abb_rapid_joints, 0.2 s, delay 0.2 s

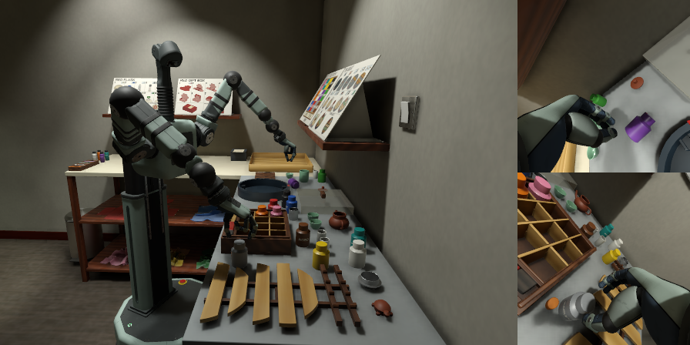R joints 137 34 6 95 1 -13 -51, 574 -303 899, 0 0 -100, 92 40 0, 48, tips 13 9 104, 20 69 106, 5 69 105, -8 34 55. L joints 160 17 -32 117 8 0 5, 431 490 958, -1 1 -100, -72 -70 0, 4, tips 13 -31 105, 20 -46 106, 5 -48 105, -8 -34 55. Torso joints 668. Base. Camera 968 -995 1282, -42 87 -25, 90 44 1
T_ROB_R: MoveAbsJ [137.0,34.3,6.4,94.8,1.4,-12.9,-51.0], vmax, fine, tool0;
T_ROB_R: g_MoveTo 47.9;
T_ROB_R: Set_thumb [12.6,9.0,104.2];
T_ROB_R: Set_index [19.7,69.4,105.6];
T_ROB_R: Set_middle [4.9,69.4,105.5];
T_ROB_R: Set_ring [-8.4,33.8,55.4];
T_ROB_L: MoveAbsJ [159.9,17.2,-31.7,117.0,8.4,0.2,4.7], vmax, fine, tool0;
T_ROB_L: g_MoveTo 3.6;
T_ROB_L: Set_thumb [12.7,-30.9,104.7];
T_ROB_L: Set_index [20.0,-46.5,106.2];
T_ROB_L: Set_middle [5.1,-47.7,105.4];
T_ROB_L: Set_ring [-8.3,-33.8,55.4];
Set_torso [668.1];
Set_base [0.0,0.0,0.0];

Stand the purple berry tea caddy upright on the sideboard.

T_ROB_R: MoveAbsJ [137.1,34.3,6.4,94.8,1.4,-12.9,-51.0], vmax, fine, tool0;
T_ROB_R: g_MoveTo 48.5;
T_ROB_R: Set_thumb [13.0,8.3,104.2];
T_ROB_R: Set_index [19.6,69.0,105.5];
T_ROB_R: Set_middle [4.9,69.2,105.5];
T_ROB_R: Set_ring [-8.4,34.0,54.6];
T_ROB_L: MoveAbsJ [146.3,9.7,-24.7,112.4,16.2,-0.1,9.9], vmax, fine, tool0;
T_ROB_L: g_MoveTo 39.9;
T_ROB_L: Set_thumb [12.6,-11.6,104.5];
T_ROB_L: Set_index [20.2,-66.5,105.3];
T_ROB_L: Set_middle [5.1,-66.5,105.1];
T_ROB_L: Set_ring [-8.2,-33.8,55.5];
Set_base [-0.1,-0.1,0.0];
